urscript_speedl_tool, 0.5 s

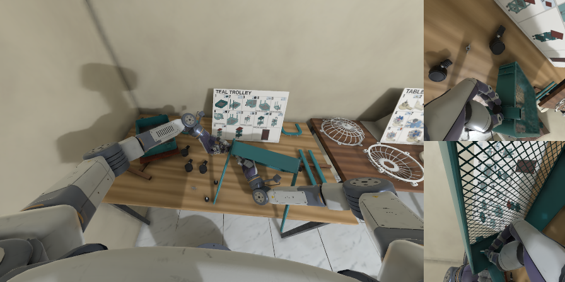R 116 543 402, -78 -45 44, 36 26 90, 0, tips 14 39 124, 16 53 126, 6 44 65, -10 42 58, -22 41 52. L 75 531 421, 93 0 -37, -1 -100 -1, 14, tips 16 -32 124, 24 -62 125, 6 -61 125, -9 -40 58, -21 -40 53. Base. Head 5 49. Camera 678, 0 76 65, 100 0 0

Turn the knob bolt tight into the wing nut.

speedl(in_tool([0.000, 0.000, 0.000, 0.00, 0.00, 0.00]), a=5) # right
rq_move(255) # right
set_thumb([0.003, 0.000, 0.000]) # right
set_index([0.000, 0.000, 0.000]) # right
set_middle([0.000, 0.000, 0.000]) # right
set_ring([0.000, 0.000, 0.000]) # right
set_little([0.000, 0.000, 0.000]) # right
speedl(in_tool([-0.001, 0.003, 0.001, -0.01, 0.00, 1.85]), a=5) # left
rq_move(254) # left
set_thumb([0.000, -0.004, -0.001]) # left
set_index([0.000, 0.002, 0.001]) # left
set_middle([0.000, 0.000, 0.000]) # left
set_ring([-0.002, -0.001, -0.001]) # left
set_little([-0.001, -0.001, -0.002]) # left
set_base([0.000, 0.000, 0.000])
set_head([0.00, 0.00])
